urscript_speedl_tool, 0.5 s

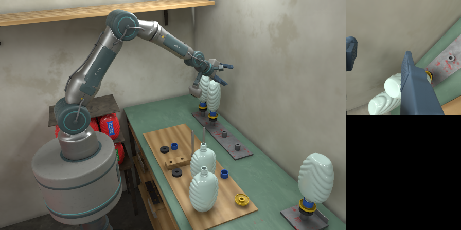R 247 533 1285, 67 65 36, -46 74 -50, 77. Base. Camera 867, -2 49 87, 100 5 0

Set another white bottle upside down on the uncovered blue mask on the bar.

speedl(in_tool([-0.072, 0.009, -0.044, -0.68, -0.01, 1.09]), a=5)
rq_move(45)
set_base([0.000, 0.000, 0.000])
